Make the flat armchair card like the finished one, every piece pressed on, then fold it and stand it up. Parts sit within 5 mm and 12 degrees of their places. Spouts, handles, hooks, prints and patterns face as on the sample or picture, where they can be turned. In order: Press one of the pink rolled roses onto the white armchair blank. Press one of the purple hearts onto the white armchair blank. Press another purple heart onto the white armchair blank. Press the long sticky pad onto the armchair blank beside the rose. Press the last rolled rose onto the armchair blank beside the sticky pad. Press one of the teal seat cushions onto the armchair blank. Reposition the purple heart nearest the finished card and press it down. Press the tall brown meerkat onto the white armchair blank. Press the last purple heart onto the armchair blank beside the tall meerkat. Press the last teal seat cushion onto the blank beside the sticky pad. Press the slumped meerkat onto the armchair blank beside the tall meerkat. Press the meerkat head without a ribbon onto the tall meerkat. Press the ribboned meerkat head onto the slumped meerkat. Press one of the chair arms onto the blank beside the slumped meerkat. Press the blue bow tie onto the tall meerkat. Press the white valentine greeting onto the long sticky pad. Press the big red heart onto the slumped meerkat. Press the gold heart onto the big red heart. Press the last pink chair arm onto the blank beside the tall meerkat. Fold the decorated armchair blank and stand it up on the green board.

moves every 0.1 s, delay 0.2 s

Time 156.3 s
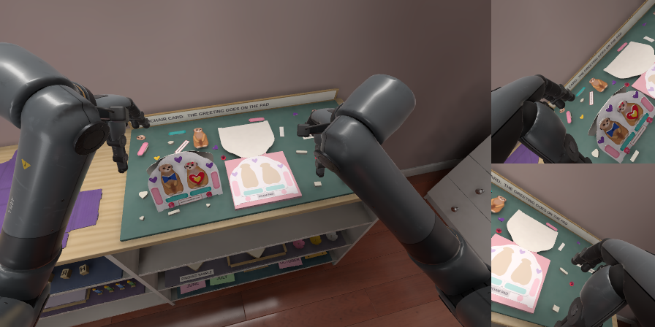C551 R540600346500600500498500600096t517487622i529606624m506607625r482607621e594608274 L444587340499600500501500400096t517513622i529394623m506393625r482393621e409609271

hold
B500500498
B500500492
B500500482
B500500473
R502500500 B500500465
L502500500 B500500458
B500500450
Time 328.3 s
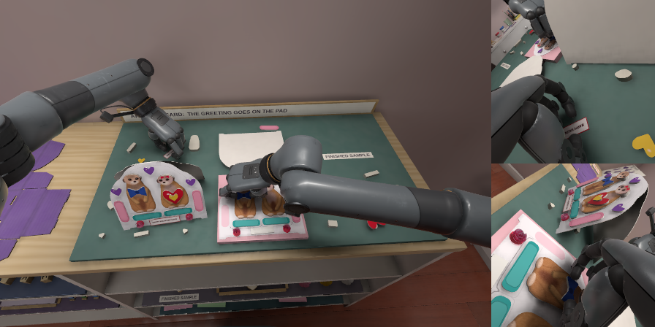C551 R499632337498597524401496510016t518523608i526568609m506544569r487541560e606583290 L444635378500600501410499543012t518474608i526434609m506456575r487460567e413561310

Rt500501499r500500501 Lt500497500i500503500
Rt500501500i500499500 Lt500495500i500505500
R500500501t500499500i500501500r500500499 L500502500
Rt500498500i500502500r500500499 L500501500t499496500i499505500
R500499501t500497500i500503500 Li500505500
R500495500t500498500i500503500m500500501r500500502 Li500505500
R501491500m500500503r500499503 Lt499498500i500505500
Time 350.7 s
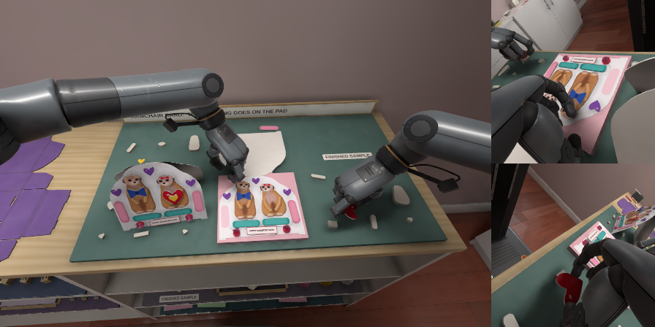C551 R559627324499600501407500464021t517520608i526571608m506544565r487541558e626551266 L486625352489599495412493547012t517473608i526434609m506456575r487460566e412553310

R475500503500469500500t502503499r500501500e478521536 L458500524498469500500e477495485
R474500503500469500500e475518536 L457501520498469500500e477494482
R475499504500468500500e472515535 L456500516497469499500e479493481
R475500504500468500500e470514533 L455500513497469499500
R475500504500469499500e468509532 L455501510498469499500
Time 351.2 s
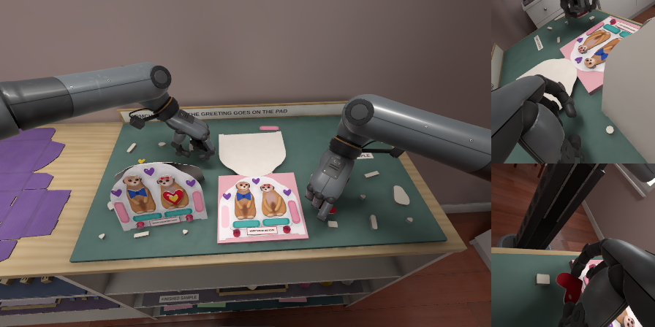C551 R545627326500600500444500417021t518520608i526571608m506544565r487542558e616564287 L464625366495599485401494490012t517473608i526434609m506456575r487460566e400550301

R475500503500468499500e467505530 L455501506498469499500
R475500503500468500500e466493530 L455501503498470499500
R474500503500469500500e465481530 L455505501498470498500
R475500504501469500500e464474528 L457510499499471498500
R475502504500468500500e461473525 L468515498499478499500
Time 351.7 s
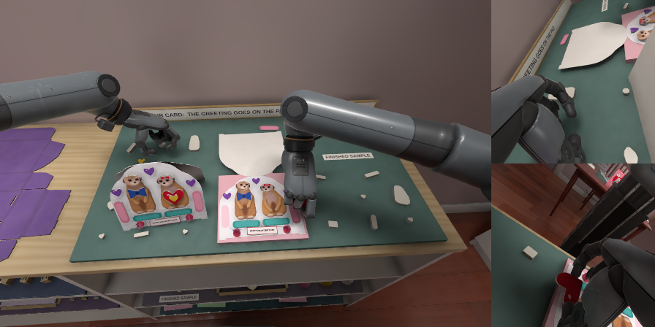C551 R531627328500600500503500400021t518520608i526571608m506544565r487542558e598567304 L439625371509598481423495436012t517473608i526434609m506456575r487460566e388545289

R476503504500469500500e460473521 L482516498499487499500
R480507503500474500500e465477515 L492510499500494500500
R485509503500480500500e474488509 L498504500
R492506501501489501500e487496504
Re497497501
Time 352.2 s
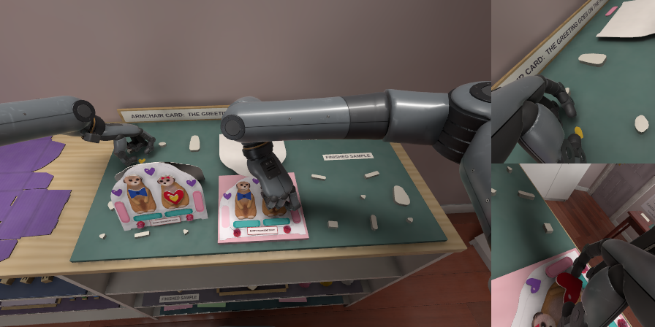C551 R518629330501600500557499418021t518520608i526571608m506544565r487542558e577554316 L424632370518597484450495414012t517473608i526434609m506456575r487460566e384544282

hold
hold
R500503499500498500500 L499502500
R500507498500496500500 L498505500
R500508498 L499507500
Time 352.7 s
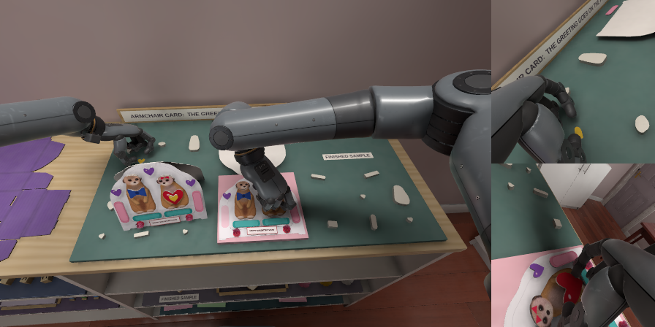C551 R516630331500600500564500423021t518520608i526571608m506544565r487542558e573552318 L424632371518597484450495414012t517473608i526434609m506456575r487460566e384544282

R501506499 L500507500
R501503500 L501507500
L500506499
hold
hold
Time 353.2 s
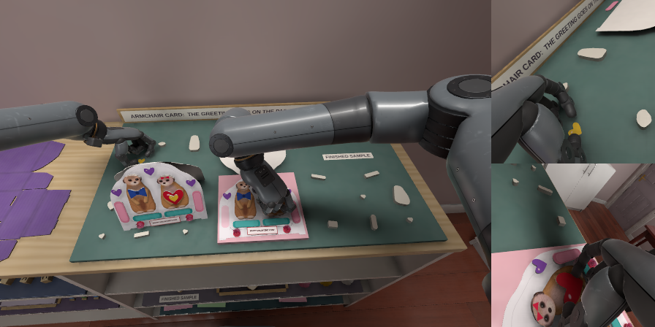C551 R516633330500600501567501426021t518520608i526571608m506544565r487542558e573553318 L424635371518597484450495414012t517473608i526434609m506456575r487460566e384546283

Rt500503499i500497500 L500501500t500498500i500502500
R500500500t500501500i500499500 Lt500496500i499505500
Rt500499500i500501500
R500499500t500498500 Lt500496500i500504500
R500494500t500497500i500502500 Li500504500
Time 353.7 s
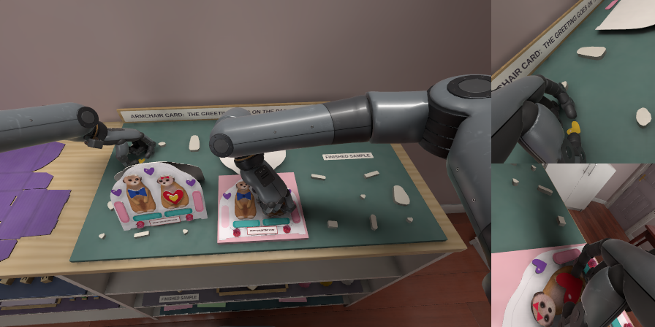C551 R516633330500600501567501426021t518520608i526571609m506544565r487542558e573553318 L424636371518597484450495414008t517471608i525437609m506456575r487460566e384546283

R499490501i500502500 Li500504500
R496493505501500501500t500499500m500500503r500499502 Lt500503500i500500501
R492497509503500502500m500500506r500499505 Lt500500499i500501499m500500499
R489499511504500503500i500501500m500499507r500499505 Lt501498498i500502498m500500497r500500497
R489500510503500503500m500500506r500499505 Lt501496499i500504499
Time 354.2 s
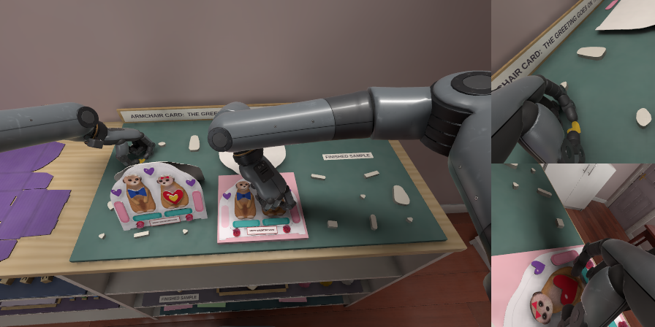C551 R515630332499600502567502426025t518517608i526574609m506544566r487542559e573552318 L424636371518597484450495414005t517470608i525440609m506456575r487460566e384546283

R494503506m500500504r500499504 Lm500500497r500500497
R498505502501500501500 Li500504499m500500497r500500497
R500506500m500500502r500500502 Lm500500497r500500497
R501506500 Lm500500497
R500504500 Lm500500497r500499497
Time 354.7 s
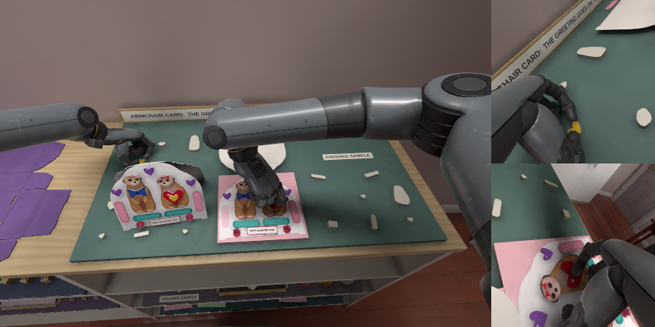C551 R511632335495600506567508426025t518517608i527575609m506544574r487540566e571553318 L424636371518597484450495414004t517470607i525441609m506456570r487460562e384546283

hold
Lm500500497
hold
Rt499498500i500504502 Lm500499498r500499499
R500497500t499492506i501511509
R500491502500502500500t500491508i501511510
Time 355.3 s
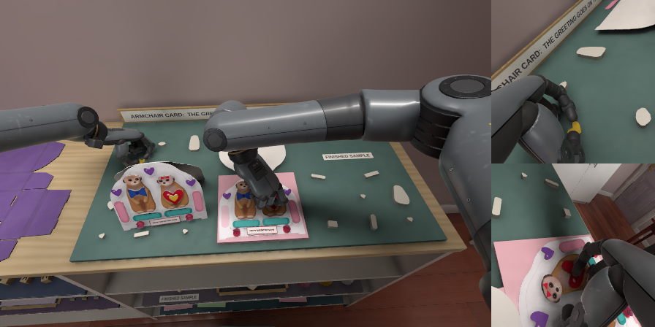C551 R511632335495600506567507426025t518517608i527574608m506543575r487540566e571554318 L424636371518597484450495414004t517470607i525441609m506456565r487459559e384546283

R502487511499511501500t500493507i501511509
R504488522497522502500i501511506 L500500500
R504491529497528502500i500502501e500498500 L500496500
R504495530497529502500i500497499 L502490501500501500500
R504497530498529503500i500495497 L514479501500508499500t500497499
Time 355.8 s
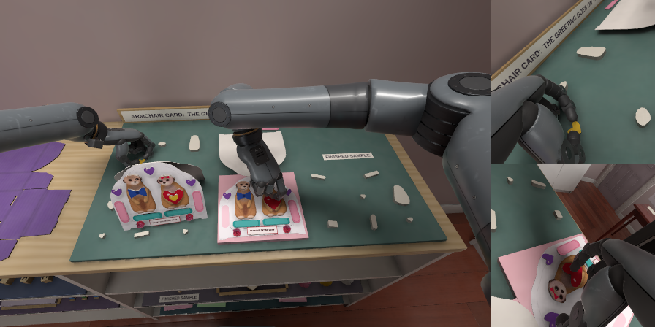C551 R512627342495600504548506413042t517508616i528589620m506543575r487540566e572553318 L424636370518597484450495414005t517470607i525441609m506455565r487458558e384546283

R504499529498530503500i500497498 L530472501500515499500t500498499i500502499m500501502r500500501
R505499529499530503500 L547477501500522500500m500501503r500501502
R505500530499530503500e500503500 L558488500500527500500e517507527
R505500531499530504500e500502500 L561496499500526500500m500500502r500501502e523508532
R504500530500530504500e501503500 L562498497500523500500e526507529
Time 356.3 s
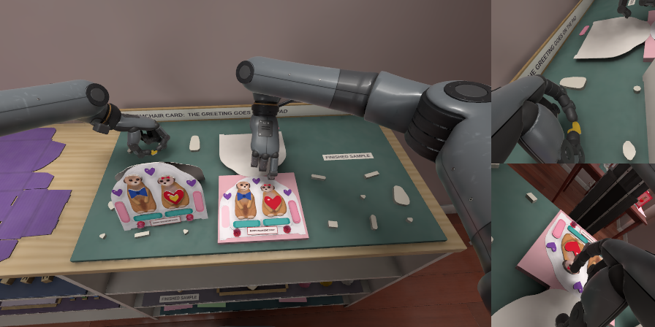C551 R514626358492600503493503400039t517508616i527584617m506543575r487540566e571556318 L439626371513597480429495430004t517470607i525441609m506456567r487458559e386545286

R505500529500529503500 L561499493500517500500e524506526
R505500528501529503500 L561499490500512500500e523505522
R504500528501530504500 L559500485e519501516
R504499529502530504500 L557499481501500499500e516493513
R504500529502530504500 L554500475501493500500
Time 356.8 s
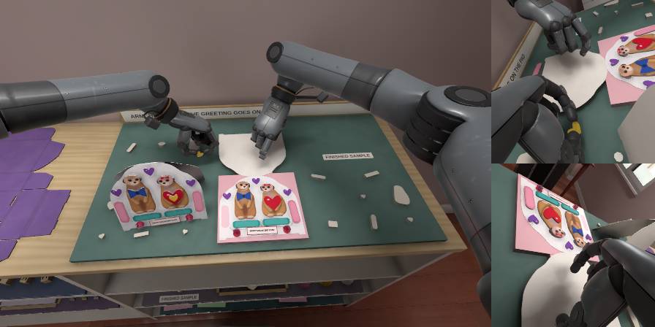C551 R516626374489599508440500420039t517508616i527584617m506543575r487540566e571557318 L473625367505597477409495458004t517470607i525441609m506456568r487459561e399549301

R504500528502529503500 L550500470500488500500
R503500525503525502500 L541500469500486500500
R502500521503522502500 L532500470500484500500
R501501519502520502500e508497497 L528500470500483499500t501497499i500503499
R502502520503520502500e507496498 L529500468500482499500t501496499i500504499m500500499e494523498
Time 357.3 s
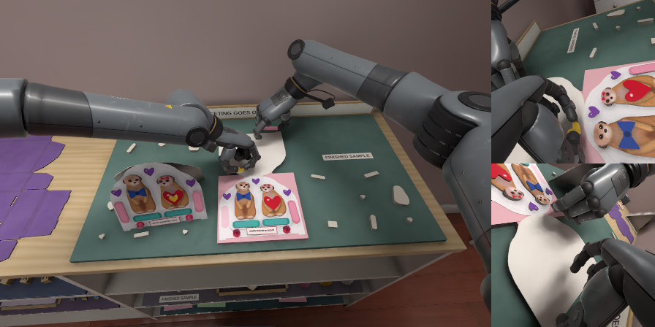C551 R518626390490598516408497461039t517508616i527584617m506543575r487540566e575559316 L499625353508597478418494443004t517470607i525441609m506456568r487459561e407542306

R502502521503521502500e506498499 L529501468500480499500r500499499e494543499
R501504520503521501500e505499499 L526501472501480499500t501495499i500504498m500500498r500499498e499541500
R502508518503518501500e502500499 L520504478501483499500e504531502
R502509513502513501500 L513506486501489499500e506521502
R501506506501507500500 L506503494m500499499
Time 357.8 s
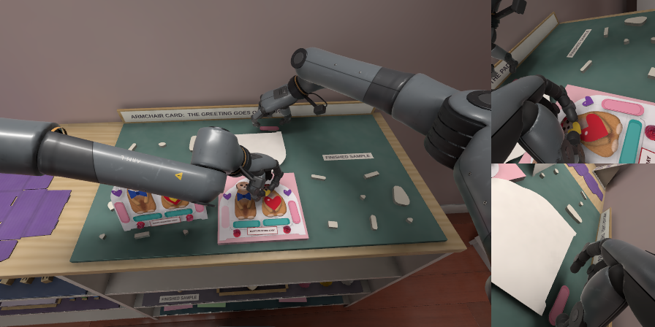C551 R519628401495597523400495499039t517508616i527584617m506543575r487540566e579557316 L515626337516597482442495419004t517470608i525441609m506456567r487458559e407553307

R500502501 L501501499500499499500t501496498
Lt501497498i500503498
Lm500501502r500500501
Lr500500502
R500500500 Li500503499
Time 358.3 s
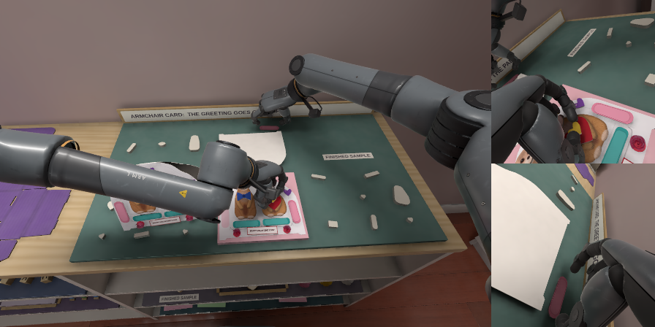C551 R520630404497597524401495508039t517508616i527584617m506543575r487540566e579558316 L517628334518597484448496415005t517470608i525442609m506455566r487458559e408558307

hold
R500500500
hold
hold
R499504500 L502505499500497500500
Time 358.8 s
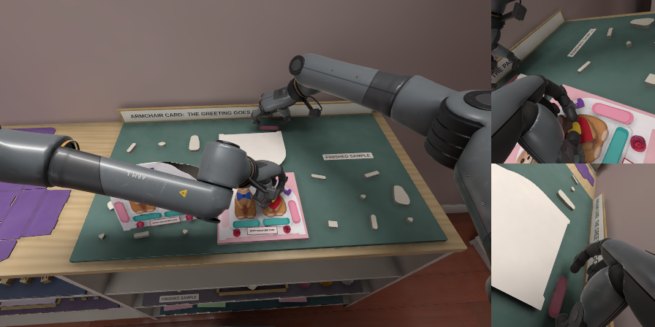C551 R520630404497597524400495508039t517508616i527584617m506543575r487540566e579558316 L517628334518597484448496415004t517470608i525441609m506456568r487458561e408558307

R499508501 L503510499500494500500
R499509501 L502510499
R499508500 L500506499
R500507500 L500504499
R500506500
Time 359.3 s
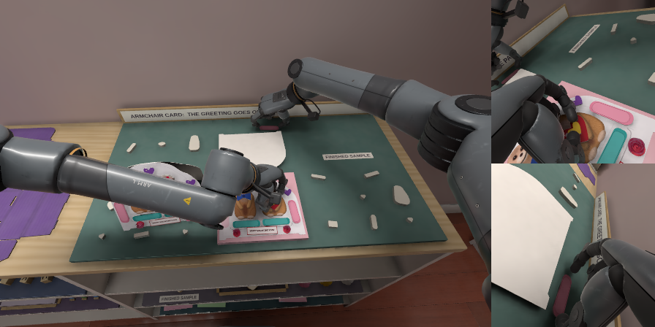C551 R519633404497597524400494508039t517508616i527584617m506543575r487540566e577559316 L518631334519597485452496412004t517470608i525441609m506456568r487458561e409562307

L500500500
R500504500
R500504500
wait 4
R500504500500500501500
L500500502
hold
L500500501
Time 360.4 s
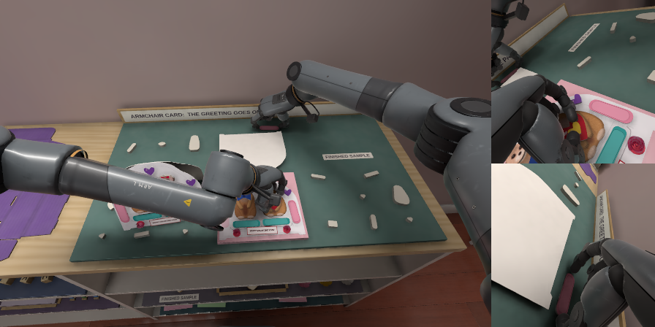C551 R519634405497597525400495509039t517508616i527584617m506543575r487540566e576561316 L518632334519597485452496412004t517470607i525441609m506456568r487458561e409563307

hold
Rt501505493i500495493 Lt500499500i500502499
Lt500501500i500501500
Ri500495493 Li500499500
Rt500501500i500499500 Lt500502500i500498500
Rt500502502i500495501m500500499r500500499 Lt500503500i500496500
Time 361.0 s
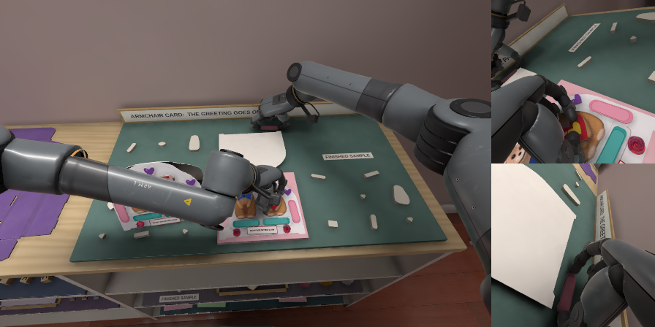C551 R519635404497597524401495508034t517512611i527580612m506543575r487540566e576561316 L518632334519597485452496412004t517470608i525442609m506456568r487458561e409563307

Rt500504501i500494501m500500497r500500497 Lt500502500i500495500m500500502r500501502
R500500500 Lt500499500i500497500m500500504r500501504
Rt500505499i500495499m500500497r500500497 Lm500500505r500501504
Rm500500497r500500497 Lm500500505r500501504
R500501500m500500497
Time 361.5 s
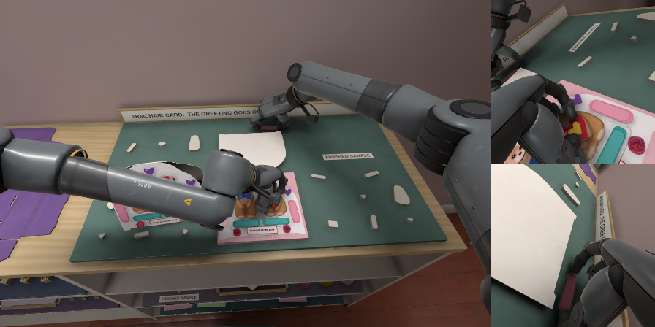C551 R519635404496597525401494508034t517512611i527580612m506544573r487540564e576561316 L518632334519597485452496412009t517472608i525437609m506456569r487459562e409563307

R500502501m500500497r500500497 L500497500m500500502
R500503501 L500493500r500500501
Rm500500497r500501498 L496492496498500501500
L489496489495501503500
L488501488495502503500
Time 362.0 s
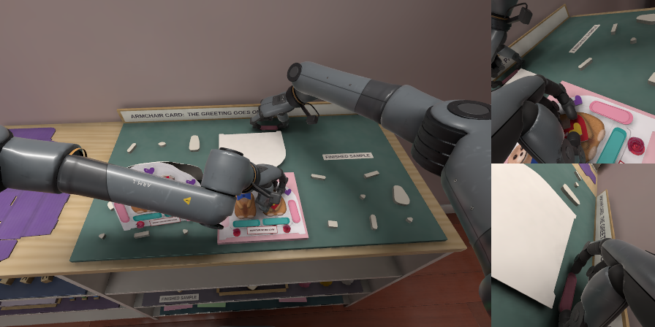C551 R519636405496597525401494508034t517512611i527580612m506544568r487540560e576562316 L518630335519597485452496412007t517471608i525437609m506456574r487460566e409562307

Rm500501498r500501499 L494504493
L499506499
L501507501
L500505501
L499504500
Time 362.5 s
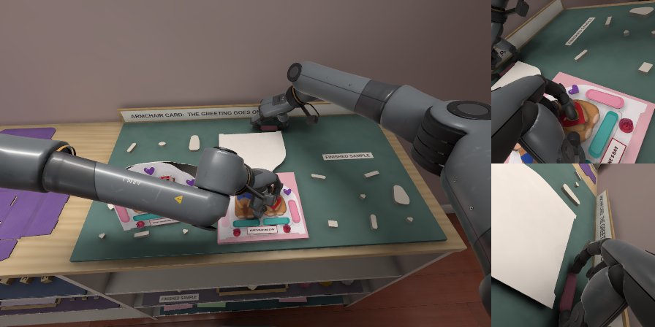C551 R519636405496597525401494508034t517512611i527580612m506544565r487542559e576562316 L514631330516597479451489413007t517471608i525437609m506456574r487460567e407559306

Li500498501
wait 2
L499498500
L497492503i500498502e499488501
L489487518i500499501
R500502500 L479486534i500501500
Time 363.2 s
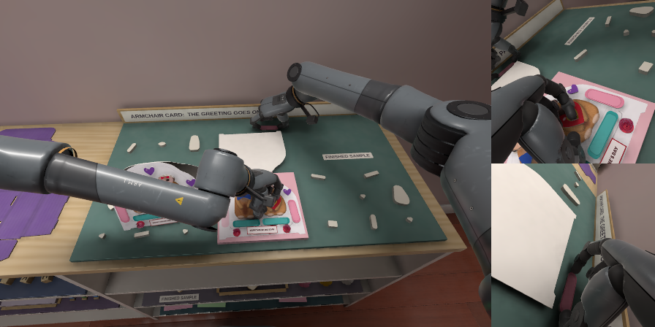C551 R519636405496597525401494508034t517512611i527580612m506545565r487542558e576562316 L514631330516597479451490413007t517471608i525437609m506456574r487460567e407560306

R500499500 L470491545499500501500i500501499
R500495500t502505500 L464496549
R500489501 L461498548
R499485498500499500500 L460497545
R494483483500491500500 L460497540503504502500e495485495
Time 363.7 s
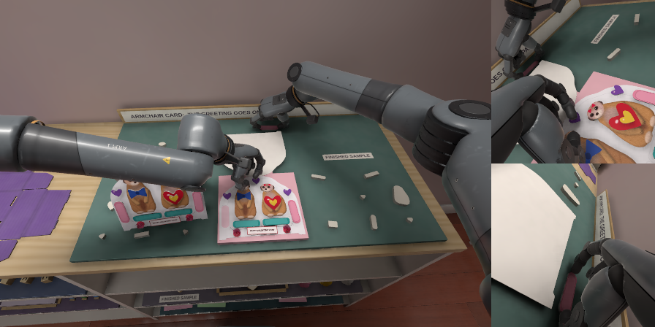C551 R519635404496597524401494508034t517512611i527580612m506545565r487542558e576561316 L501625348515596478451488414007t517471608i525437609m506456574r487460567e402549303

R488483467500481500500 L459497536506508504500e497485496
R484488455500474500500e517493495 L454496532508511505500
R481495448499470500500e513495494 L449495527510513505500
R479499445499469500500e509499496 L445495518510513505500
R478500444499468500500e504501498 L445496509510513505500
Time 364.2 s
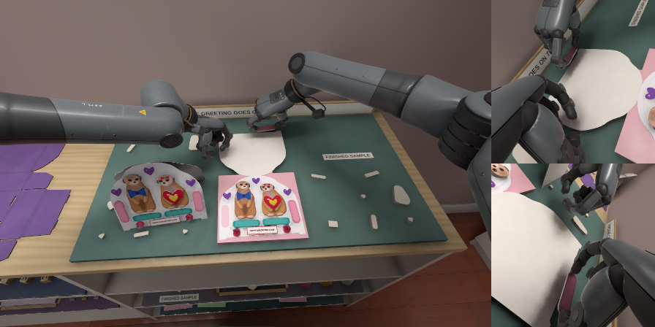C551 R514627392491597524401494484034t518512611i527580612m506545565r487542558e583556314 L478623369509598484443492418007t517471608i525437609m506456574r487460567e398542300

R478500444499468500500e500502500 L457496502508510504500
R478500445499468500500e497502501 L472496498505507502500
R479501445499468500500e493504503 L487499497502504501500
R478500446499468500500e490502504
R478500446499468500500e486500506
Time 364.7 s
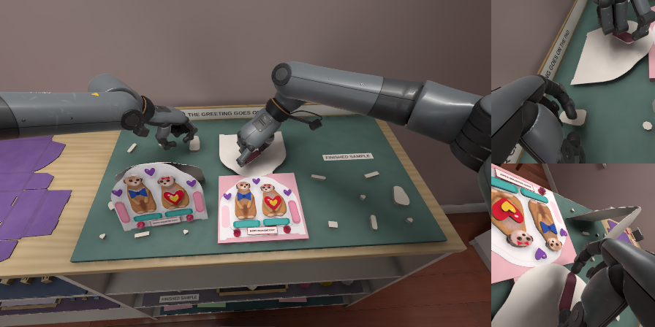C551 R503627362480597514427495432034t518512611i527580612m506545565r487542558e586557313 L453621375501600500428500430007t517471608i525437609m506456574r487460567e390539290

R479501448499469500500e484502506
R481502451499472500500e483503506
R482503456500475500500e481504506
R486506467500480500500e482505505
R491508478499487500500e487505503
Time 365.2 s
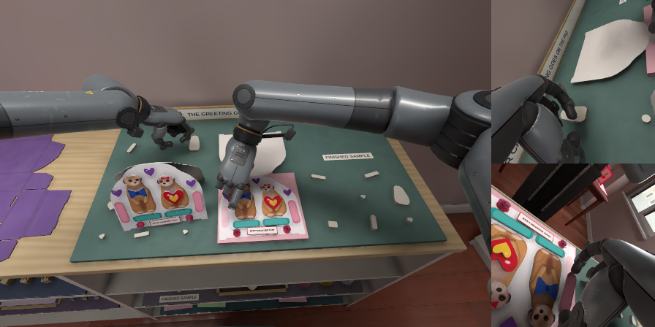C551 R492627333475597501477495403034t518512611i527580612m506545565r487542558e579557315 L452621374500600500427500431007t517471608i525437609m506456574r487460567e390539290

R496505489499494500500
R499502496500498500500
hold
hold
hold
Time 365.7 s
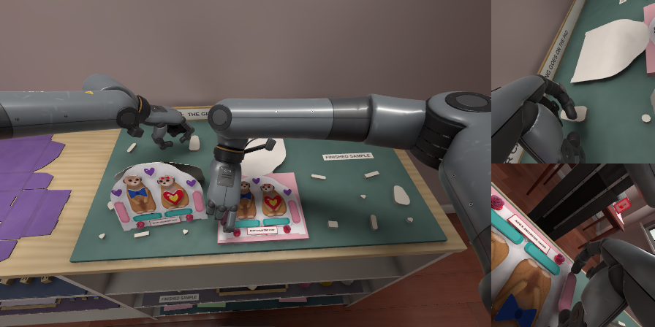C551 R487630322475597495498495400034t518512611i527580612m506545565r487542558e574559317 L452621374500600500427500431007t517471608i525437609m506456574r487460567e390539289

hold
L500500499
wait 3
R501503500500499500500
R501507500500498500500
R500508499
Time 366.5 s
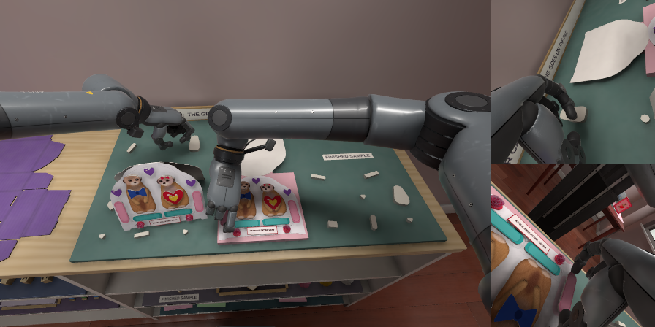C551 R487630322475597495498495400034t518512611i527580612m506545565r487542558e574559317 L452621374500600500427500431007t517471608i525437609m506456574r487460567e390539289

R500506499
R500503500
hold
hold
R501499500t501504499i500496499
